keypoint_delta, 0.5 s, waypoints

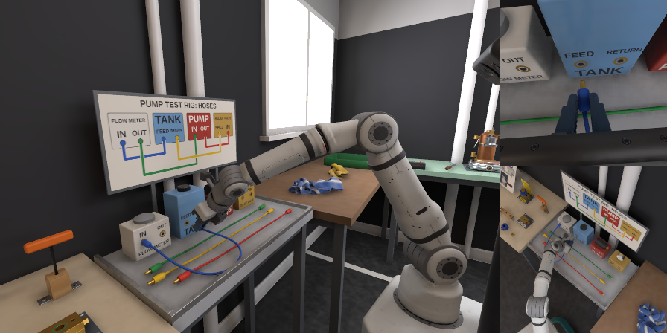R -167 333 703, -54 74 40, 59 0 81, 15. Camera 391, 0 20 98, 100 2 0

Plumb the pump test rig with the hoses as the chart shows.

R490495506509500512491501487
